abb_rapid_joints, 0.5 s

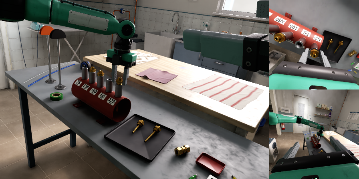R joints 37 25 -14 128 -88 65 -36, 480 -51 1282, 15 99 -7, 94 -12 33, 110. L joints 86 53 -95 71 90 -82 46, 683 462 991, -1 0 -100, 46 -89 0, 39. Torso joints 714. Camera 247 -172 1291, 58 71 -40, 80 -60 11
T_ROB_R: MoveAbsJ [36.9,25.2,-14.3,127.9,-87.7,65.0,-36.1], vmax, fine, tool0;
T_ROB_R: g_MoveTo 110.0;
T_ROB_L: MoveAbsJ [86.2,53.0,-94.9,71.3,90.4,-82.0,45.6], vmax, fine, tool0;
T_ROB_L: g_MoveTo 39.3;
Set_torso [714.0];

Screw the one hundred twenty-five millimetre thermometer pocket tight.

T_ROB_R: MoveAbsJ [36.8,25.2,-14.3,127.9,-87.7,65.0,-36.2], vmax, fine, tool0;
T_ROB_L: MoveAbsJ [86.1,53.1,-94.7,71.7,89.9,-81.9,114.5], vmax, fine, tool0;
